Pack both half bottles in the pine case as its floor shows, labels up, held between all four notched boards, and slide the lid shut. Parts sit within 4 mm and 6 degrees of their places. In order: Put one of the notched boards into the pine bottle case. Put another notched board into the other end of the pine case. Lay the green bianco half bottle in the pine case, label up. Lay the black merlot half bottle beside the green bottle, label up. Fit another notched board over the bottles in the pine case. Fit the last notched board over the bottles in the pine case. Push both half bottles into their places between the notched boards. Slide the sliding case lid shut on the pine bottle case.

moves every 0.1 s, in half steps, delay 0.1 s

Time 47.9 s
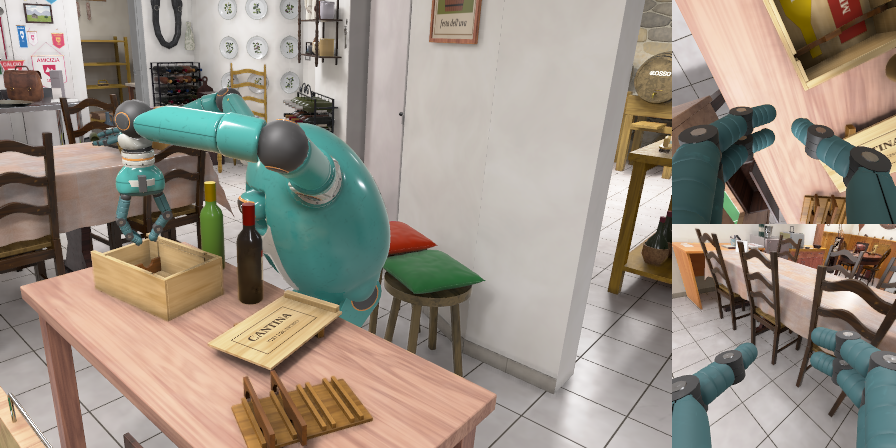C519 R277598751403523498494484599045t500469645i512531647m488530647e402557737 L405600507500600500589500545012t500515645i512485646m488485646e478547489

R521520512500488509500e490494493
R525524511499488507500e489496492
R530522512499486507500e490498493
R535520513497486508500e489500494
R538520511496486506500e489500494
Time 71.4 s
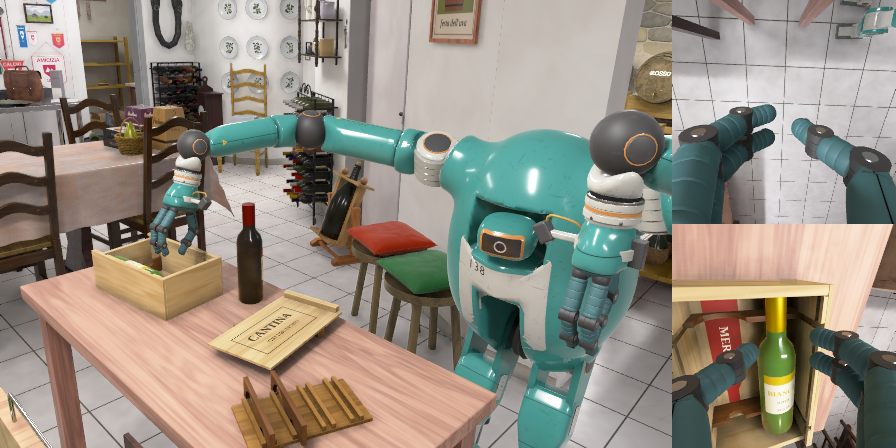C519 R410614533480594472451466420042t500470645i512529646m488529647e484556591 L581586397500600500569500573012t500515645i512485646m488485646e652550403

R556458478521442497500
R559458475522438496500
R559458475522438496500
R559458475523438498500e494480474
R559458475522440496500
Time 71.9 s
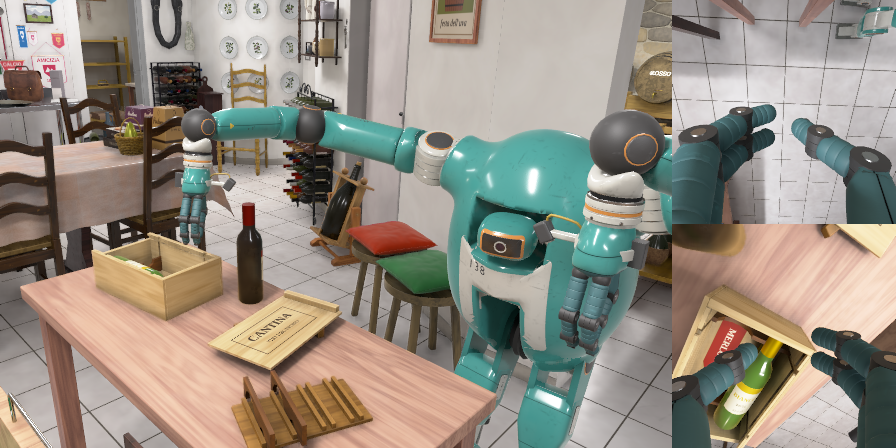C519 R426603526495599486506486401045t500469645i512531646m488531647e483552587 L581586397501600500569500573012t500515645i512485646m488485646e652550403

R553460477521446497500
R541470483516458497500
R528482489512472497500
R515492495506486499500
hold
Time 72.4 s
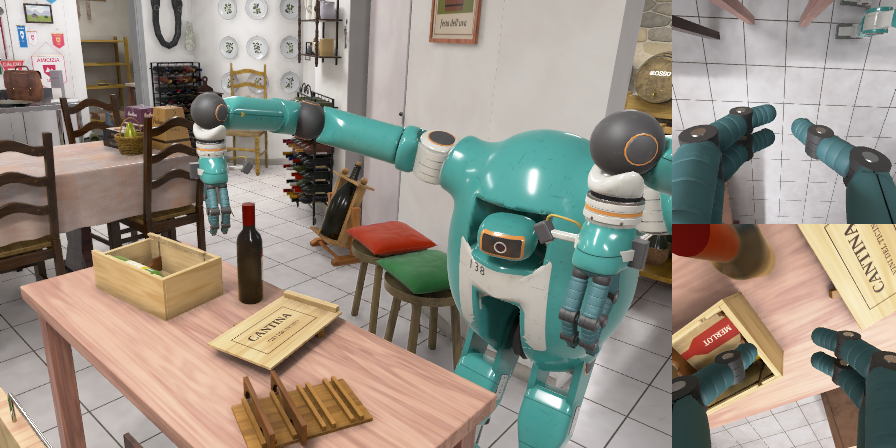C519 R438595522500600500544500410045t500469645i512531646m488531647e482549581 L581586397500600500569500573012t500515645i512485646m488485646e652550403

hold
hold
B500499500
B499498500
B499495500
B498492500
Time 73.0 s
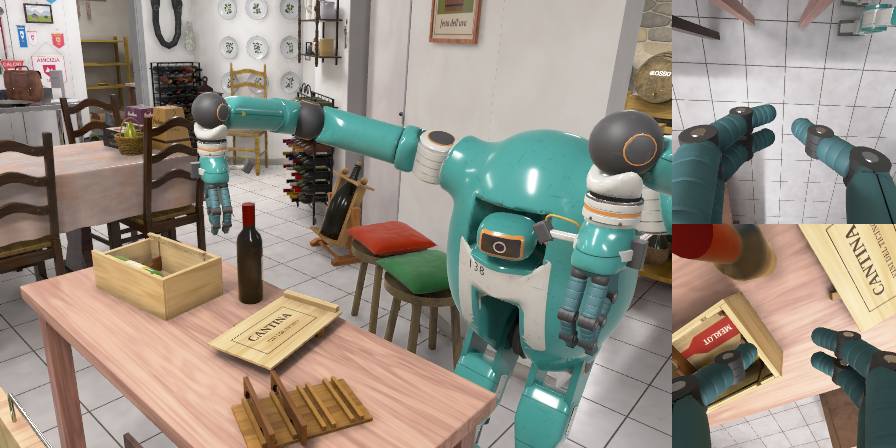C519 R438595522500600501544501410045t500469645i512531646m488531647e482549581 L581586397500600500569500573012t500515645i512485646m488485646e652550404

R498500501 B497490500
B497488499
B496485499
B496483500
B495480500
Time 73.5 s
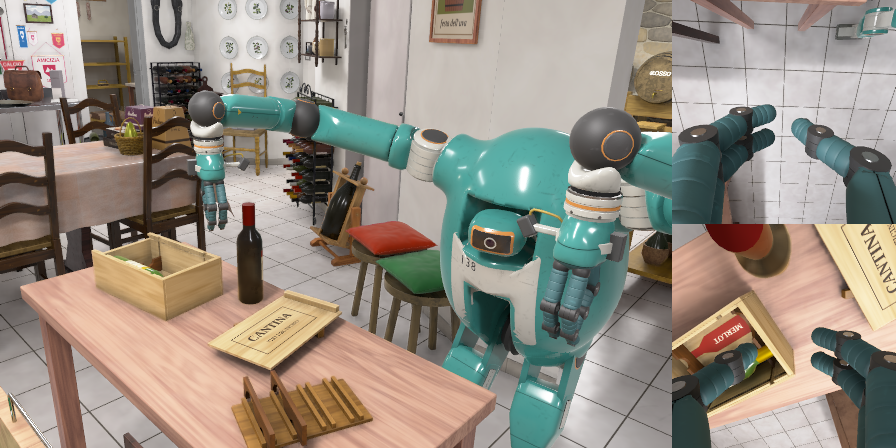C519 R434595528500600501544501410045t500469645i512531646m488531647e479549587 L577586403500600500569500573012t500515645i512485646m488485646e648550409

B494478499
B494476499
B494474499
B493472500
B492471500
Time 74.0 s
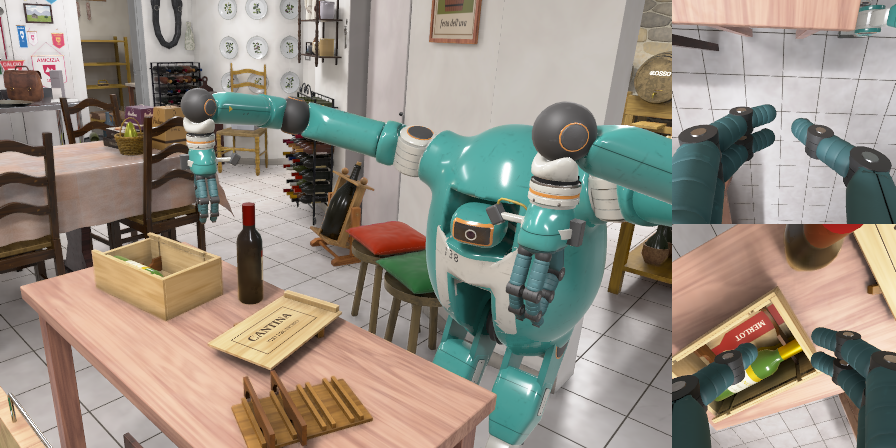C519 R427594540500600501544501410045t500469645i512531646m488531647e472549598 L569586414500600500569500573012t500515645i512485646m488485646e641550419

B492469499
B491467499
B491466499
B491465499
B491464499
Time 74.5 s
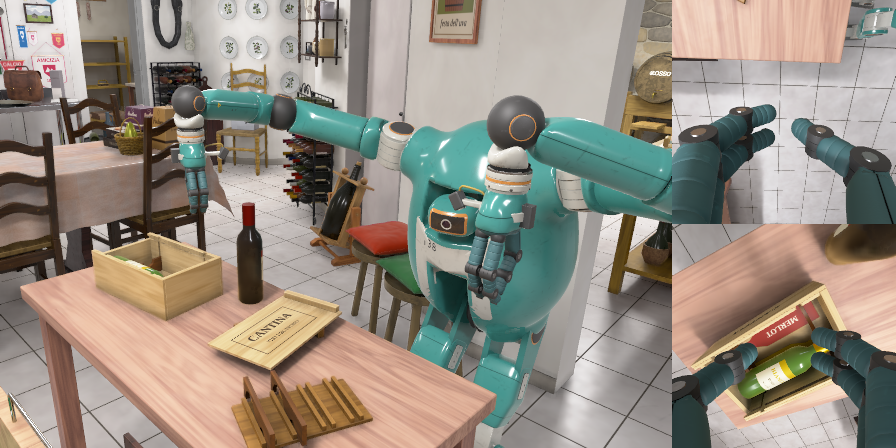C519 R417595556500600501544501410045t500469645i512531646m488531647e462549613 L559586430500600500569500572012t500515645i512485646m488485646e631550434

B490463499
B490462499
B490461499
B490460499
B490460499
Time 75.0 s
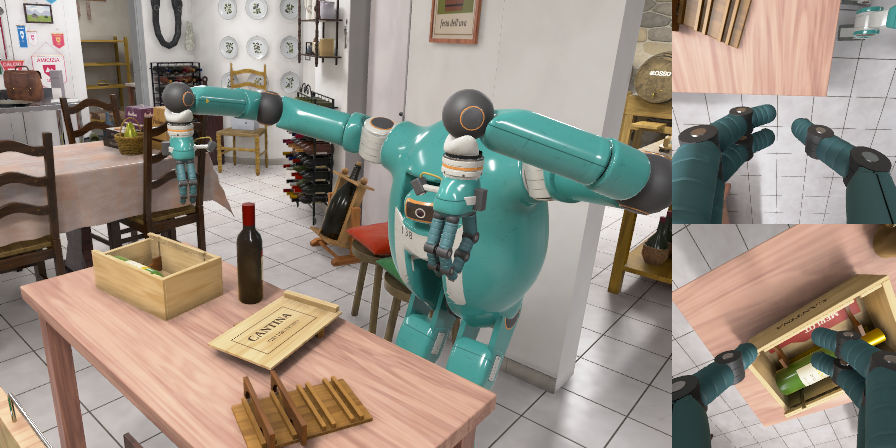C519 R406595575500600500543501410045t500469645i512531646m488531647e451549631 L547586448500600500569500572012t500515645i512485646m488485646e620550452

B490460499
B489460499
B489460499
B490461499
B490461499
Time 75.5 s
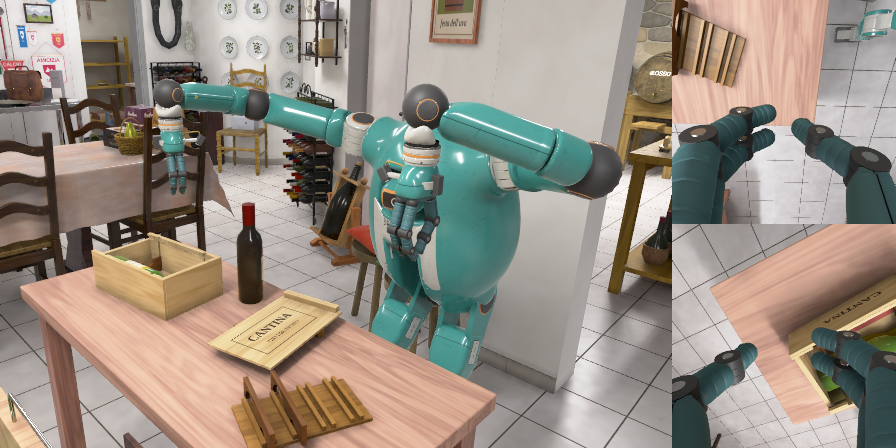C519 R394595595500600500543501410045t500469645i512531646m488531647e439549651 L535586468500600500570500572012t500515645i512485646m488485646e607550471

B490462499
B490463499
B491463499
B491464499
B491466499
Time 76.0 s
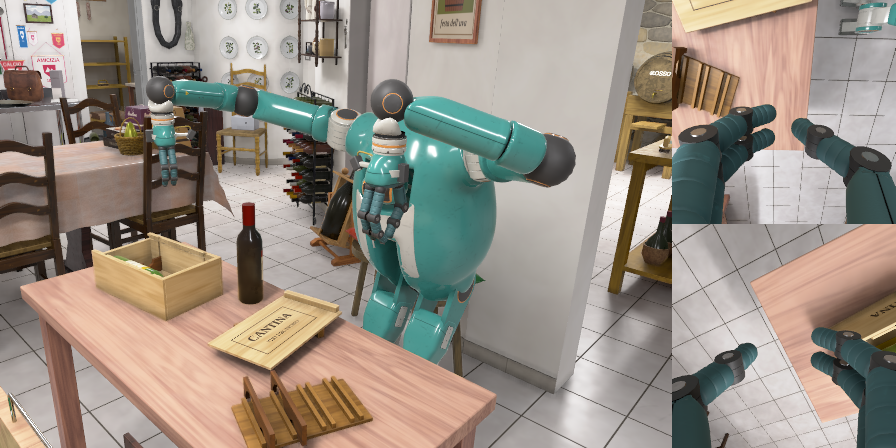C519 R382594613500600500543501410045t500469645i512531646m488531647e428549670 L523586486500600500570500572012t500515645i512485646m488485646e595550489

B491468499
B492469499
B493470499
B493472499
B493474499
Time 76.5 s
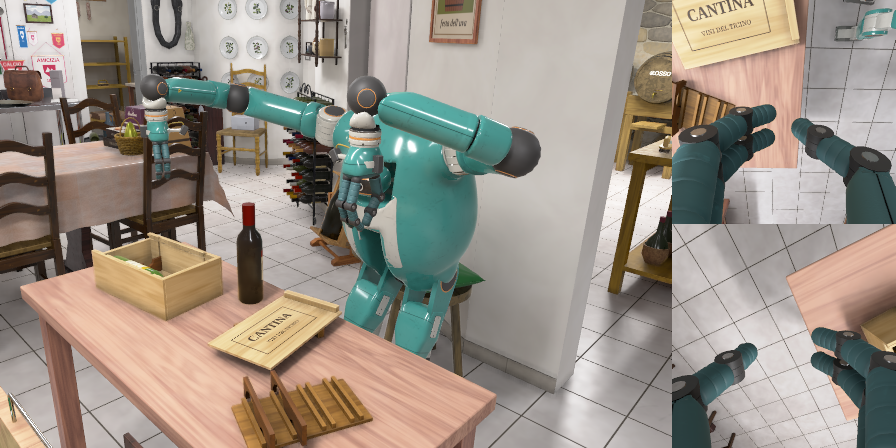C519 R373595629500600500542501409045t500469645i512531646m488531647e419549686 L513586501500600500570500571012t500515645i512485646m488485646e585550505

B494476500
B494479500
B495481500
B496483499
B496485499
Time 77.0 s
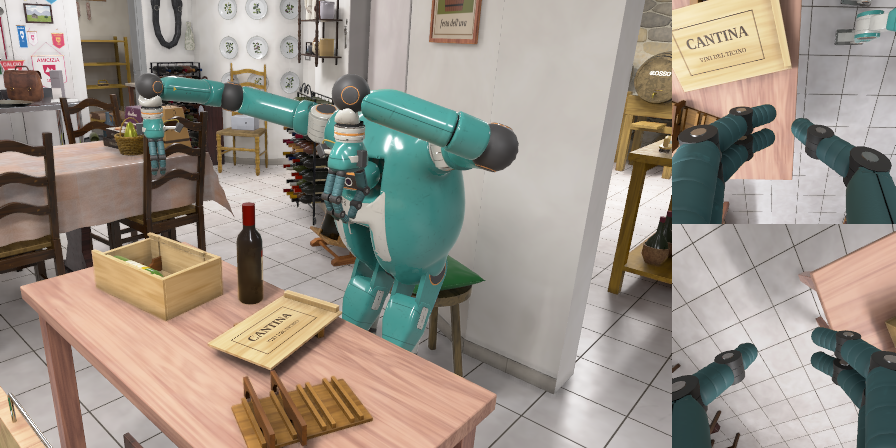C519 R367595640500600500542501409045t500469645i512531646m488531647e412549697 L507586512500600500570500571012t500515645i512485646m488485646e578550516

B497488500
B498490500
B498492500
B498495500
hold
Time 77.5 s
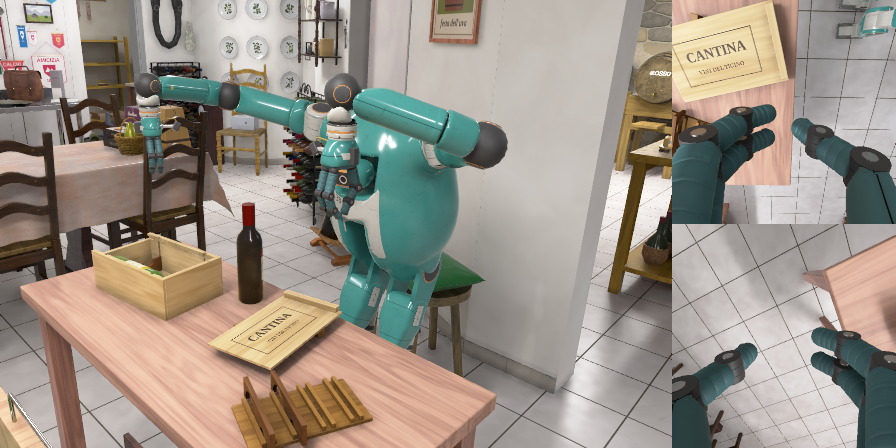C519 R363595645500600500542501409045t500469645i512531646m488531647e409549703 L503586517501600500570500571012t500515645i512485646m488485646e574550521

hold
hold
hold
hold
hold
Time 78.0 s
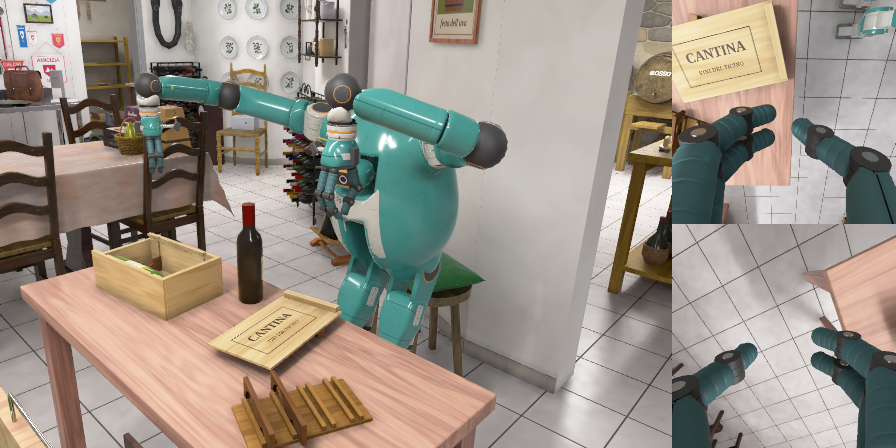C519 R363595645500600501542501409045t500469645i512531646m488531647e409549703 L503586517500600500570500571012t500515645i512485646m488485646e574550522

hold
hold
R513500490502490504500
R527500478502478510500
R548498462506464517500
R563498451508454523500
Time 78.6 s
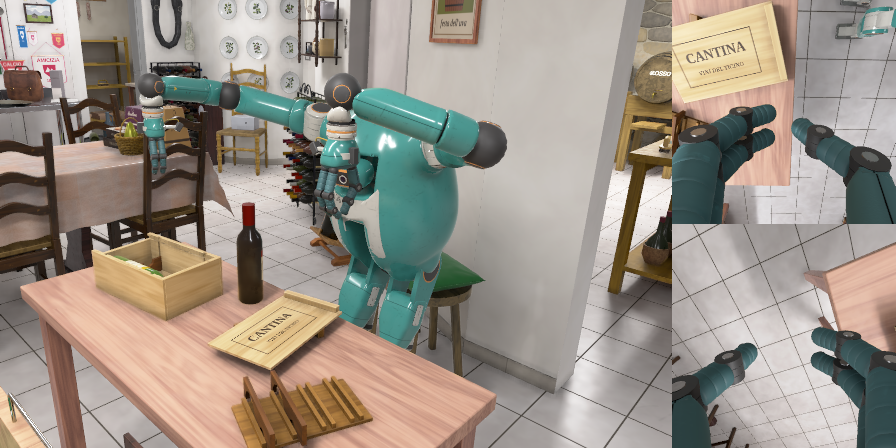C519 R366595643496600501549503413045t500469645i512531646m488531647e409548704 L503586517500600500570500571012t500515645i512485646m488485646e574550522

R572498442509446524500
R578498440509442524500
R578500440510442526500
R579500441510442526500
R578500440509442524500
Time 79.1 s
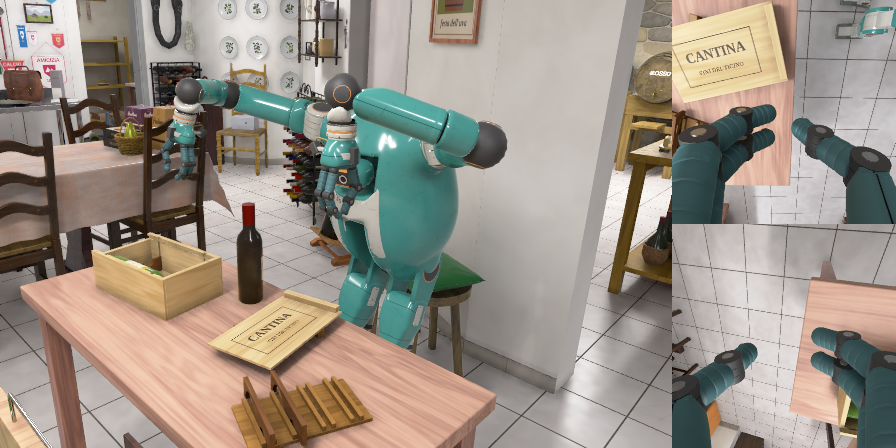C519 R383594629474597503579523443045t500469645i512531646m488531647e408548700 L503586517500600500570500571012t500515645i512485646m488485646e574550522

R576500440507442525500e495494456
R577500442510442526500
R577498442510442526500
R576500440510442526500
R576500440513444527500
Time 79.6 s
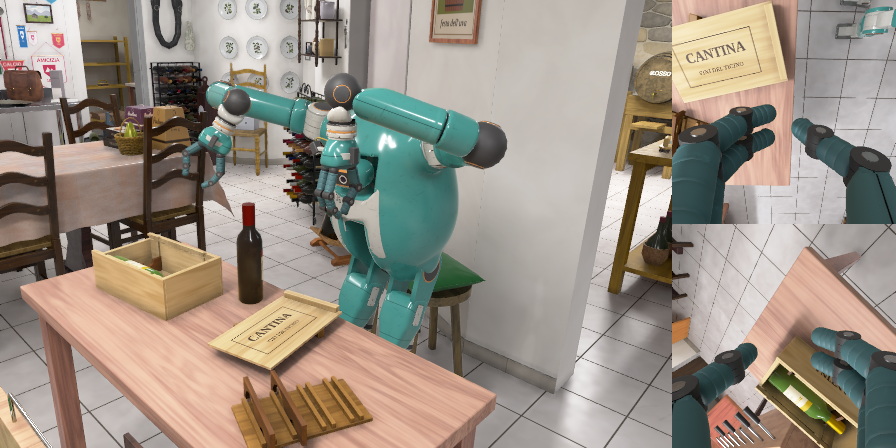C519 R406594611450586489586551499045t500469645i512531646m488531647e407547687 L503586517501600500570500571012t500515645i512485646m488485646e574550522

R580500439518446529500e512488406
R581500438525450530500e526462391
R581500436531458534500e549438373
R577502438536464539500e571424368
R577498438536466540500e595418372
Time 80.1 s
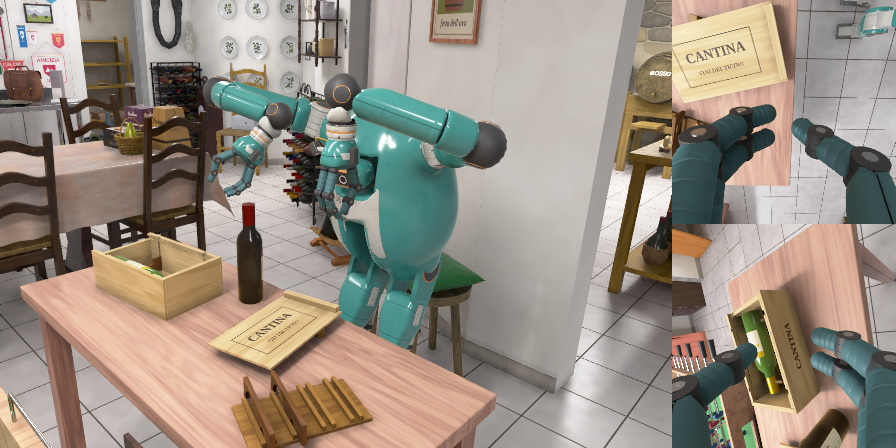C519 R427594594435573477558566548045t500469645i512531646m488531647e412540659 L503586517501600500570500571012t500515645i512485646m488485646e574550522

R578500440538466540500e619428376
R578500440538468540500e635434391
R576500440538468540500e648444407
R576500440538468540500e653460422
R576502440538466540500e638486436
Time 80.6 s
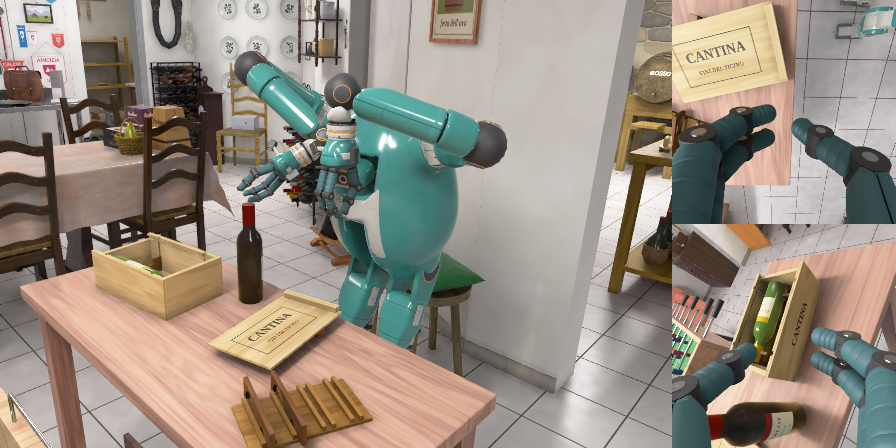C519 R447593577418552477512556582045t500469645i512531646m488531647e445521627 L503586517500600500570500571012t500515645i512485646m488485646e574550522

R576502440536466540500e620510446
R576500440536468540500e625508461
R573500444536468540500e621516470
R569500448535470537500e594520480
R552504460528478527500e558522486
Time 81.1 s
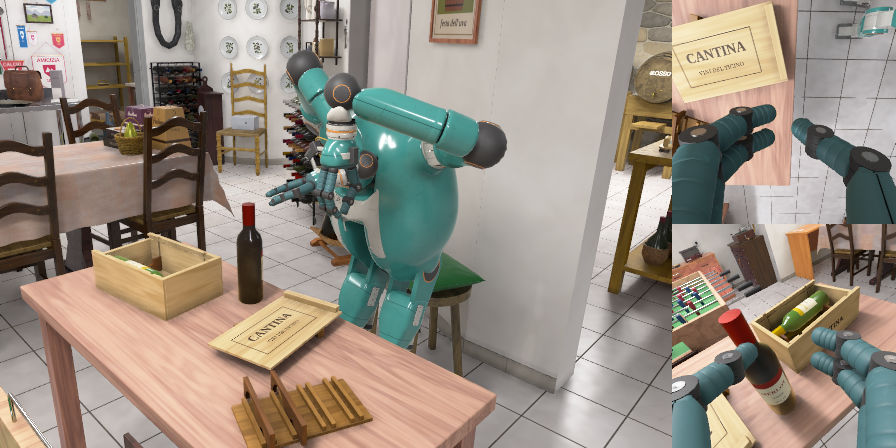C519 R468593560411528465470519593045t500469645i512531646m488531647e481521613 L503585517500600500570500571012t500515645i512485646m488485646e574550522

R534502473517484518500
R516498486507490510500
hold
hold
R500500500
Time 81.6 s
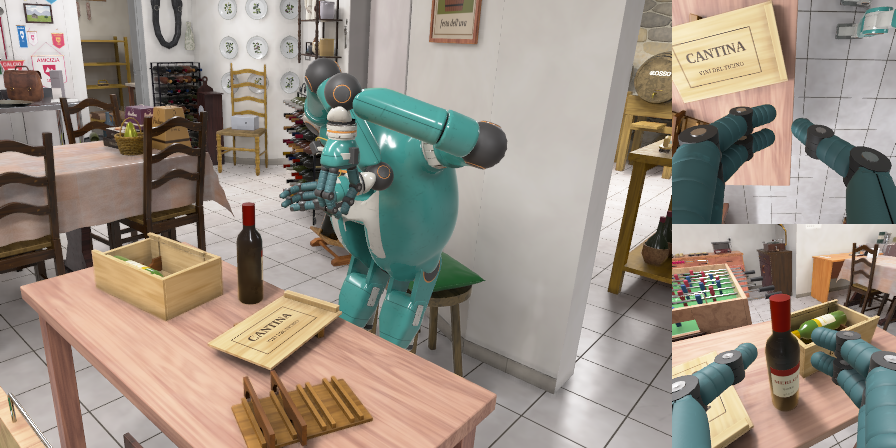C519 R476593554412520457457500590045t500469645i512531646m488531647e490525611 L503586517500600500570500571012t500515645i512485646m488485646e574550522

R499500498
R489506492502504499500
R478514482502508499500
R464526470499512498500
R452532463499514498500
R448528465500510500500
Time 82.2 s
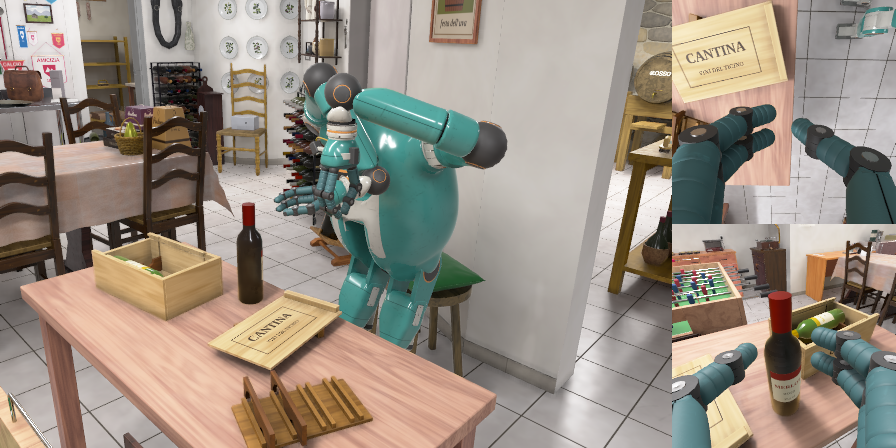C519 R471596550410521462462500592045t500469645i512531646m488531647e489529609 L503586517500600500570500571012t500515645i512485646m488485646e574550522

R450520473500506500500
R458512482
R465508487
R481504493
hold
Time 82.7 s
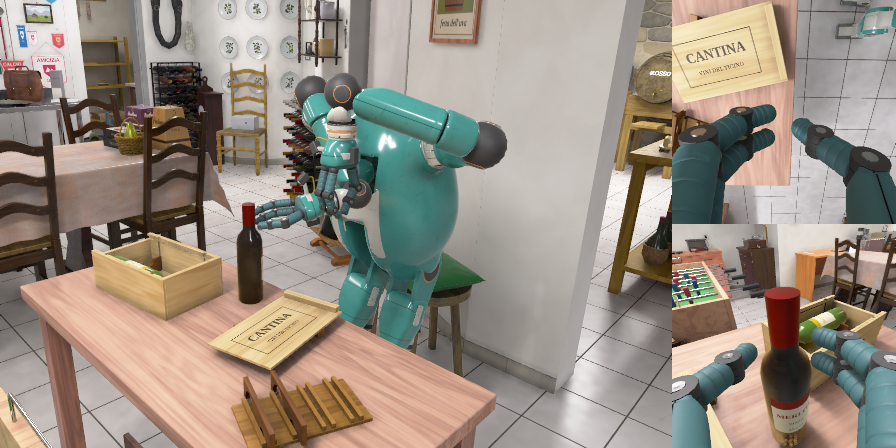C519 R459601543408521468467500594045t500469645i512531646m488531647e483536607 L503586517500600500570500571012t500515645i512485646m488485646e574550522

hold
hold
R493500499t500504500i500496500m500496500
R485498496500498500500i500495500m500495500
R482498495t500505500m500495500
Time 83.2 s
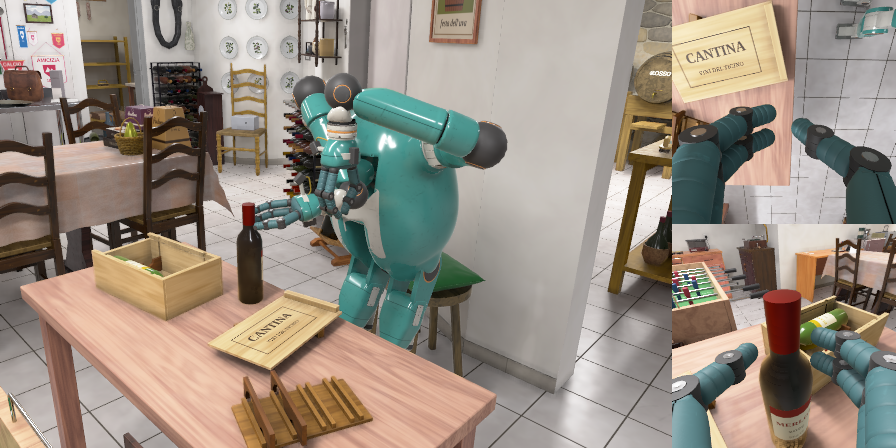C519 R457601543408521467467500594042t500470645i512529646m488529647e483536607 L503586517500600500570500571012t500515645i512485646m488485646e574550522

R485500496501498502500t500505500i500495500m500495500
R490500498t500504500i500495500m500495500
Rt500504500i500495500m500495500
Rt500504500i500495500m500495500
Rt500504500i500495500m500495500
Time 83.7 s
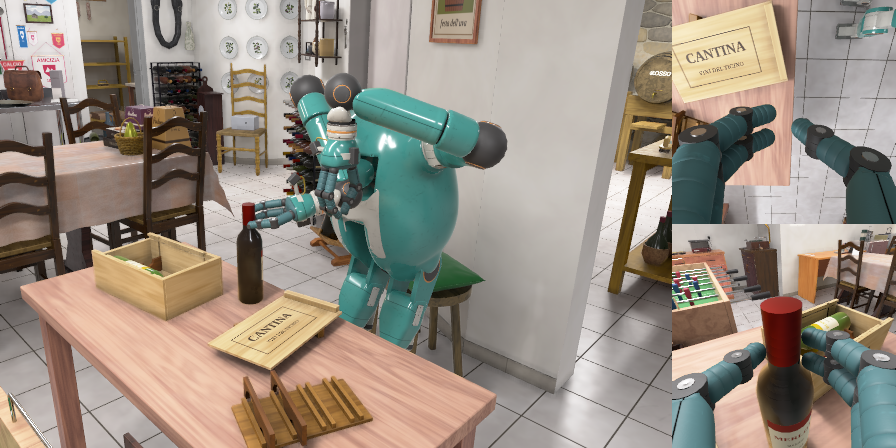C519 R454601542408521466465500594028t500477645i512522646m488522647e481536607 L503586517500600500570500571012t500515645i512485646m488485646e574550522

Rt500499500i500495500m500495500
Rt500501500i500499500m500499500
R500498500t500512496i500492497m500491497
R500484500t500525490i500485494m500484494
R500466500t500531485i500478491m500477490
R503444505498498501500t500529485i500478491
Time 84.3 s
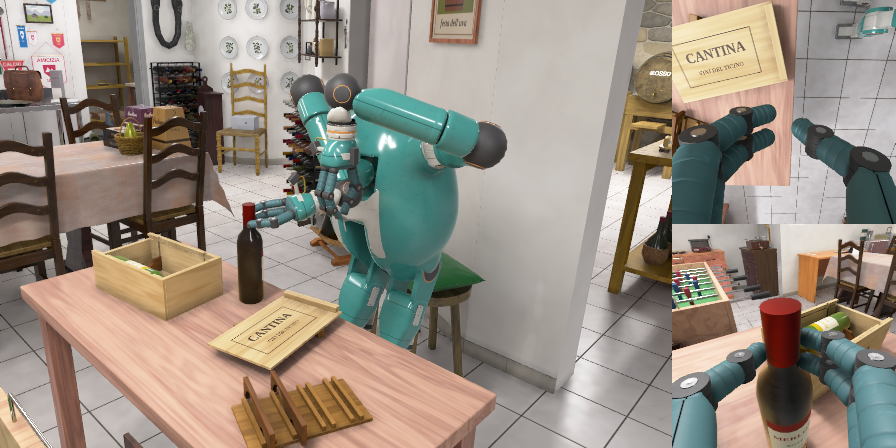C519 R455600542408521466465500594023t500479645i512519646m488519647e481535607 L503586517501600500570500571012t500515645i512485646m488485646e574550522

R508430516498494501500t500529485i500477490m500476489
R512418534498490501500
R517412550499484503500
R519412555499482503500e495406564 Le500502500
R520420552501484502500e494420562
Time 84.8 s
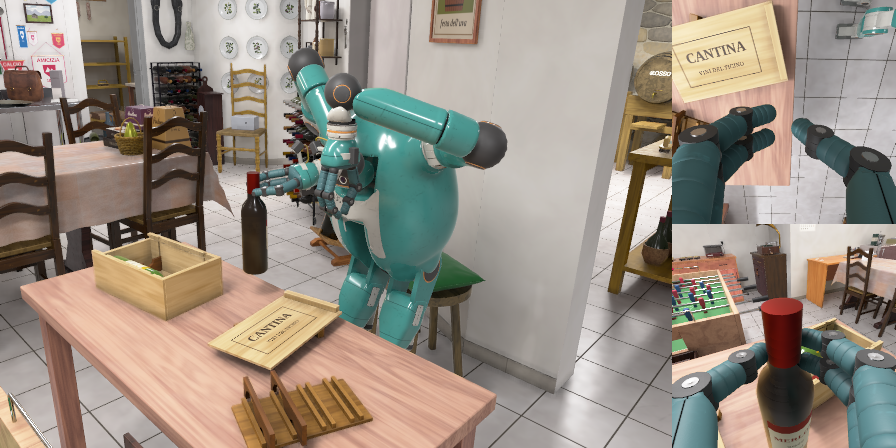C519 R457581548411520459458500591021t500480645i512519646m488519646e478517616 L503586517500600500570500571012t500515645i512485646m488485646e574550522

R516440539500488500500e480450547
R509462524500492500500e467476529
R502484510e479498507
hold
R502498499
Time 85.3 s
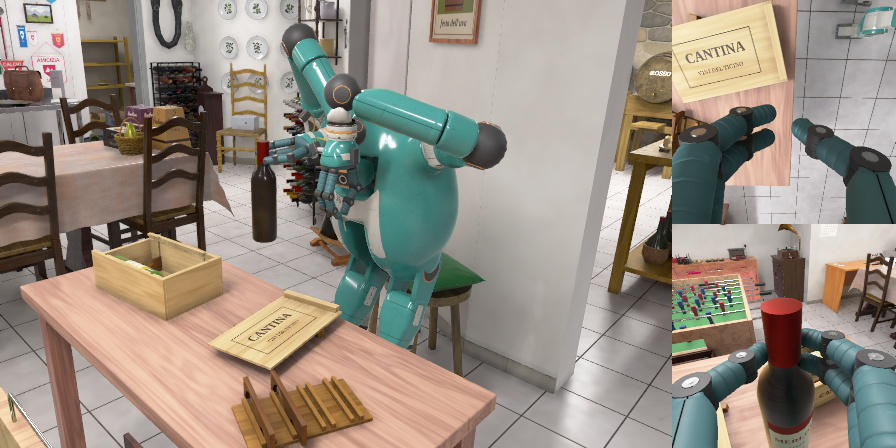C519 R461567557416519449448500586021t500480645i512519646m488519646e473504628 L503586517500600500570500571012t500515645i512485646m488485646e574550522

hold
R500498500498500501500
B506496501
B517489502
B528481503
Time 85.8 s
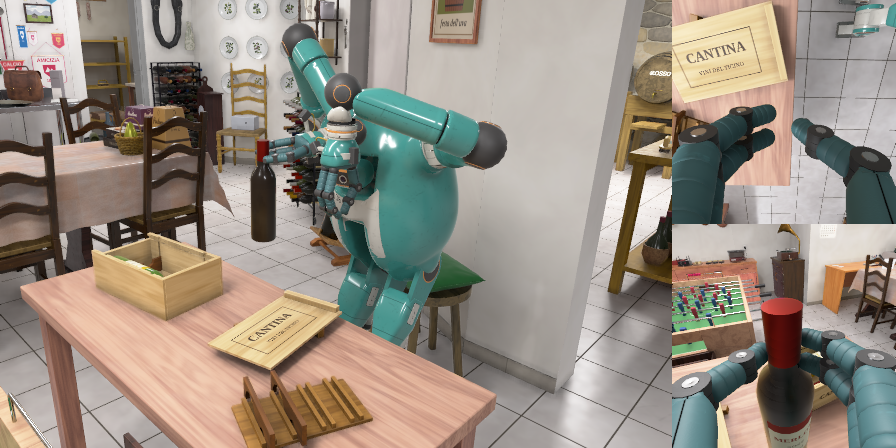C519 R461567557416518449449500586021t500480645i512519646m488519646e473505627 L503586517500600500570500571012t500515645i512485646m488485646e574550521

B538475503
B544471504
B548468505
B548468505
R501498502 B544471505
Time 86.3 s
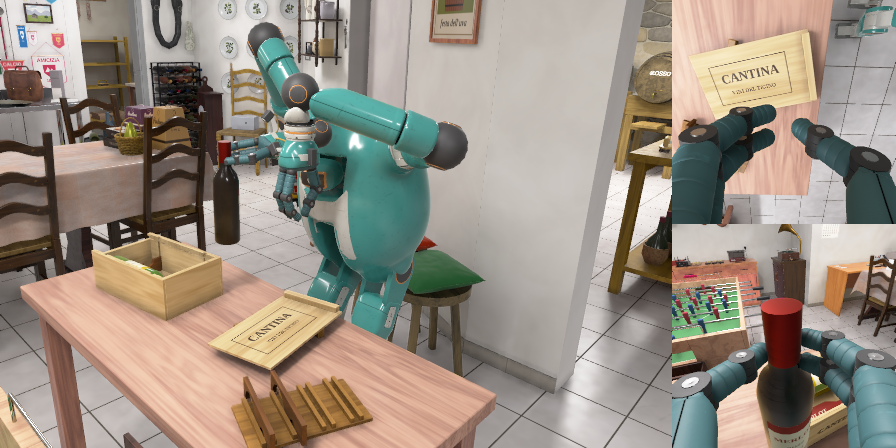C519 R437567551416519448447500585021t500480645i512519646m488519646e449505621 L480586511500600500569500572012t500515645i512485646m488485646e551550517

B537475504
B528481503
B518488502
hold
hold
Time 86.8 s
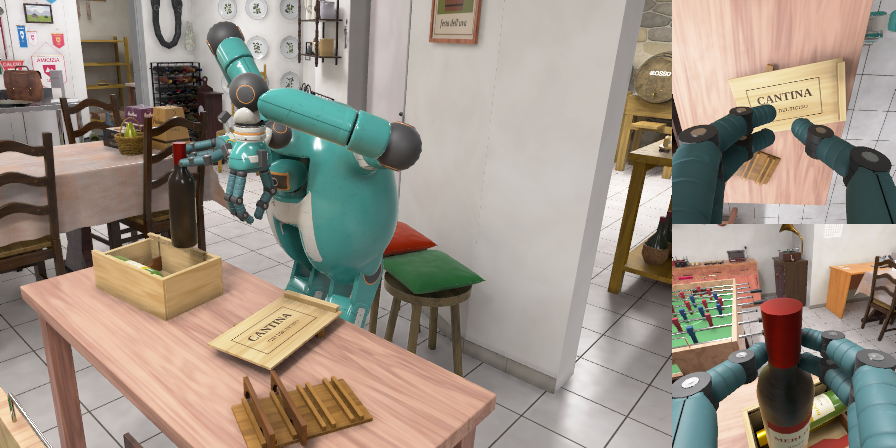C519 R416567545417519447446500584021t500480645i512519646m488519646e428505615 L460586505501600500568499573012t500515645i512485646m488485646e531550512

hold
hold
hold
hold
hold
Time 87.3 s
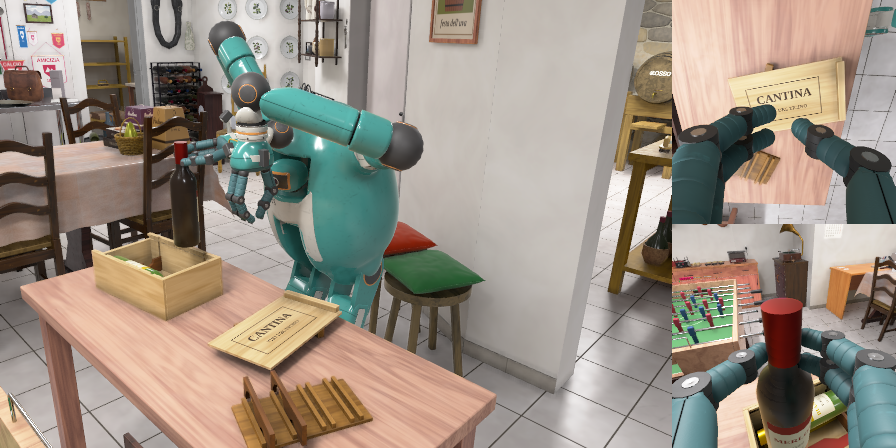C519 R417567545417519447446500584021t500480645i512519646m488519646e428505615 L461586506500600500568500573012t500515645i512485646m488485646e532550512

hold
R501502502
R499508503
R499512503
R501510502
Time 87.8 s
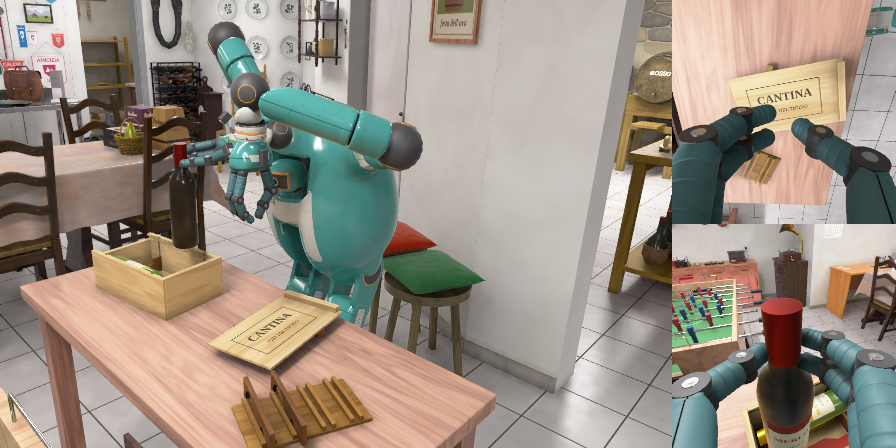C519 R417568545417519447446500584021t500480645i512519646m488519646e428505614 L461586506500600500568500573012t500515645i512485646m488485646e532550512

R500506500
hold
hold
hold
R506514499
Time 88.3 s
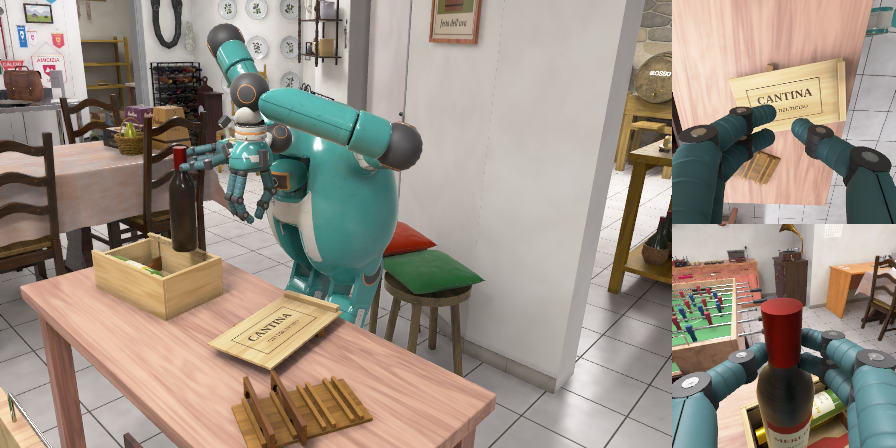C519 R416570545417519447446500584021t500480645i512519646m488519646e428506614 L461586506500600500568500573012t500515645i512485646m488485646e532550512

R510530498499500498500
R512546497498498496500
R510554498496498497500
R507558501496498495500
R505554502495500494500
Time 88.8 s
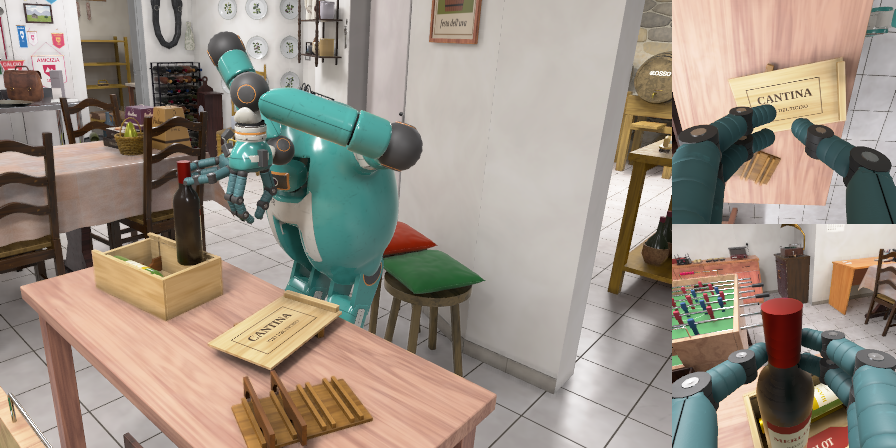C519 R419579544418519446446502584021t500480645i512519646m488519646e429512608 L461586506500600500568500573012t500515645i512485646m488485646e532550512

R502546504495500494500
R499540503497500493500
R494530505496500491500e492514493
R487524510492500488500e486508498
R475516518486500480500e462498509
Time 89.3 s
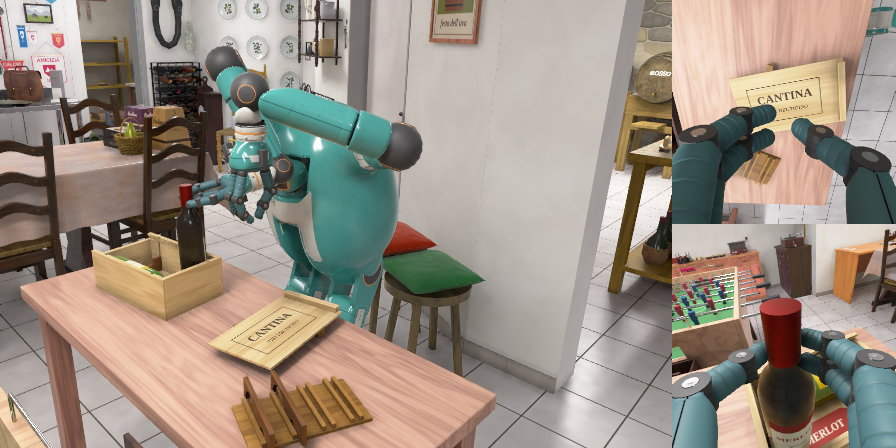C519 R418592545419523445446509584021t500480645i512519646m488519646e428520603 L461586506500600500568500573012t500515645i512485646m488485646e532550512

R465512525480498472500e443488520
R459516530480498467500
R459520530480500467500
R463522528482504466500
R465524525486508465500
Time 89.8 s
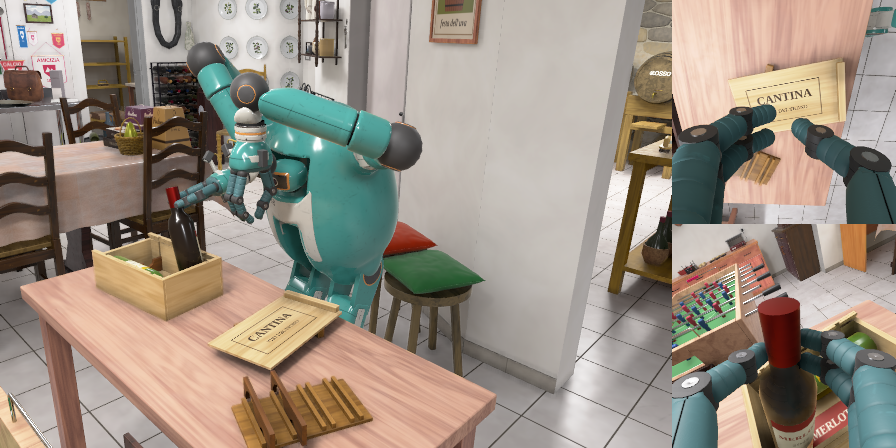C519 R409595551425530441451535580021t500480645i512518646m488519646e414517609 L461586506501600500568500573012t500515645i512485646m488485646e531550512

R470524521490514465500
R474520516494520468500
R480516514502524471500
R483514510507524472500e475502518
R485514509508524474500
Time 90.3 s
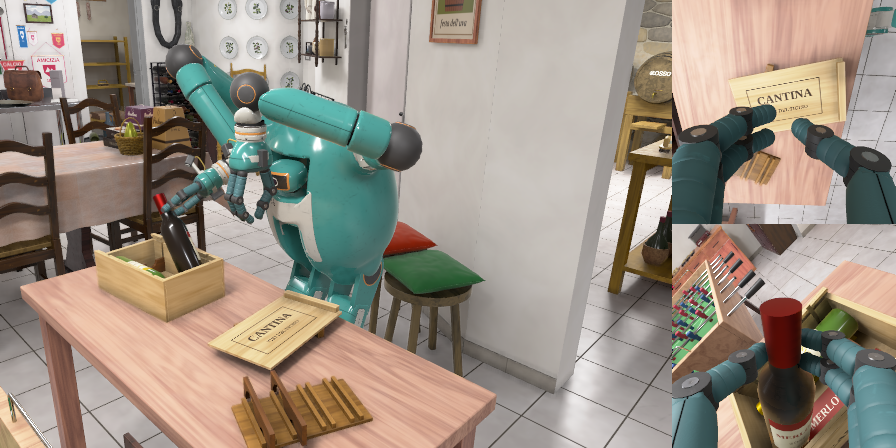C519 R401601557428548449476552582021t500480645i512519646m488519646e399519615 L461586506500600500568500573012t500515645i512485646m488485646e531550512

R485516509510524473500
R480518509511524473500
R482516508511522473500
R484516508511522473500t500528487i500476490
R484516508511520473500
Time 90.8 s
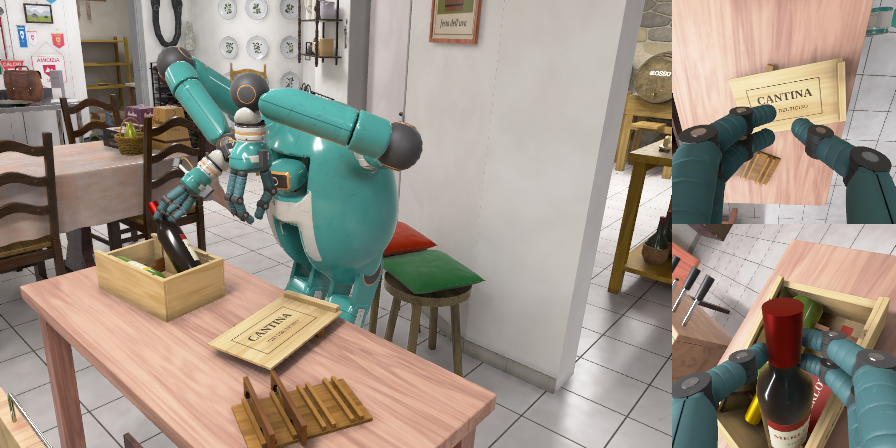C519 R396606560434569469508547588021t500481644i512519646m488519646e392521620 L461586506500600500568500573012t500515645i512485646m488485646e532550512

R485518509513520472500
R485518509513518472500
R485520507515518471500
R485520507518518472500
R486520504518516472500
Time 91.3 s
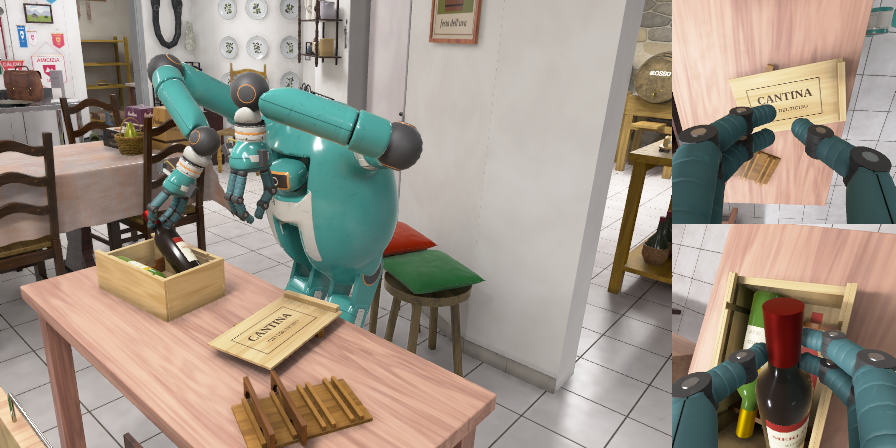C519 R392611562452587490535530588021t500480645i512519646m488519646e384527624 L461586506500600500568500573012t500515645i512485646m488485646e532550512

R487524506516514473500
R487526506515514471500
R486526504518514472500
R490522502515512475500
R495516503512508479500
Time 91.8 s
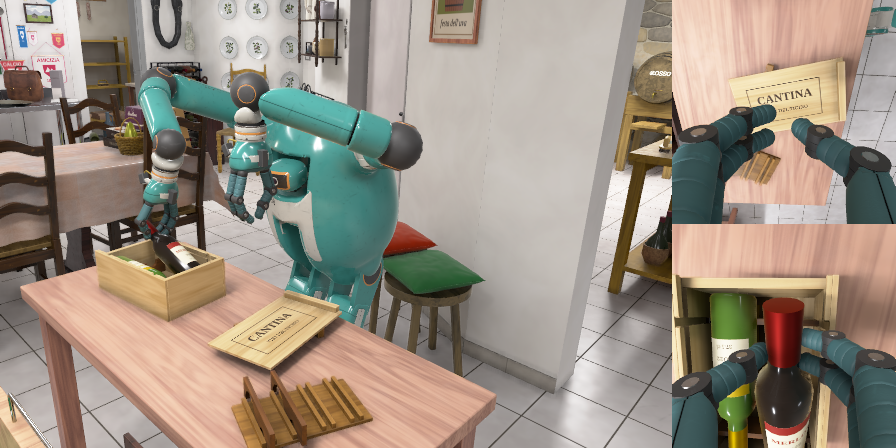C519 R389618564477597509554505584021t500480645i512519646m488518646e378536625 L461586506500600500568500573012t500515645i512485646m488485646e532550512

R496508502
R498502501503500496500
hold
hold
R500504500505502496500
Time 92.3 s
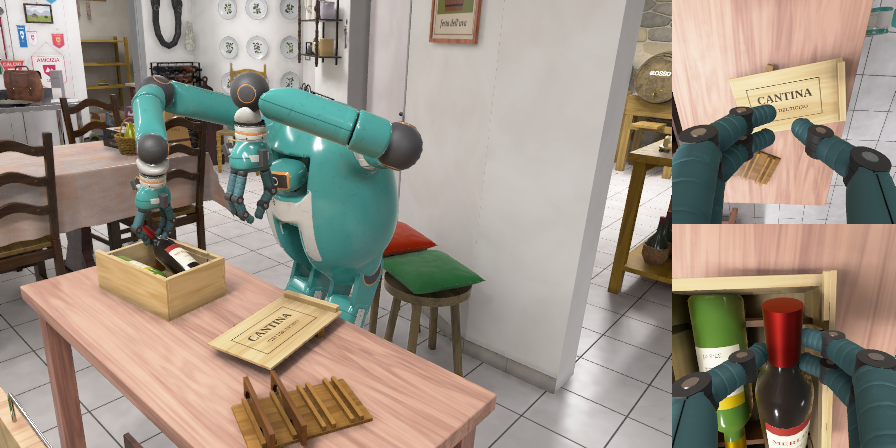C519 R388621564487598515557495582021t500480645i512519646m488519646e377540624 L461586506500600500568500573012t500515645i512485646m488485646e532550512

R498508501509504487500
R497512499513504481500
R495516498511506477500
R496520500511506477500
R496520500513506476500
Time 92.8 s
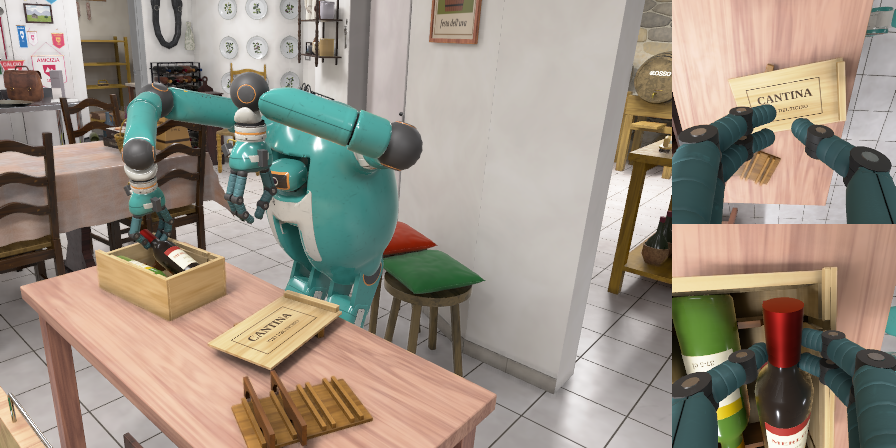C519 R388623564501597522559481579021t500480645i512519646m488519646e376546622 L461586506500600500568500573012t500515645i512485646m488485646e532550512

R497518499511504477500
R497520499506502480500
R500520500499502483500
R500518500496500486500
R500516500494500492500
